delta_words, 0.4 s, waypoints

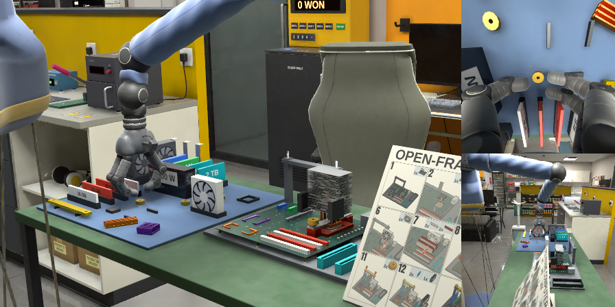R -263 537 1812, 0 100 0, -78 0 -63, 29, tips 0 -27 159, 15 24 160, -15 25 160. Base. Camera 577, -1 24 97, 100 4 0

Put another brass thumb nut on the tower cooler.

R down 24 open 1t500501500i500500500m500500500 B500500500
